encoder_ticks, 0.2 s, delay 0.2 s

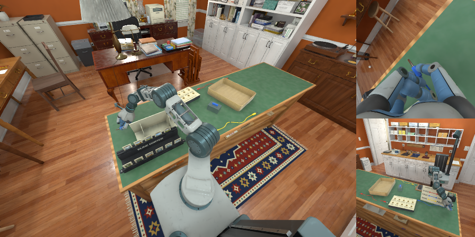R joints 38 -53 60 65 -42 34 139, 653 225 61, 3 59 -81, -5 -81 -59, 0, tips 0 19 132, 14 0 160, 0 -19 97, -12 0 159. Torso joints 580. Base. Head -30 50. Camera 7 125 753, 56 -32 -76, -49 -87 0
2484,1441,2730,2788,1566,2434,3632,0,0,19,132,14,0,160,0,-19,97,-12,0,159,580,0,0,2048,1712,2612

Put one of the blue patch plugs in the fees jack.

2522,1392,2648,2777,1654,2531,3616,0,0,26,125,-2,0,151,0,-23,98,6,0,149,580,0,0,2048,1711,2612
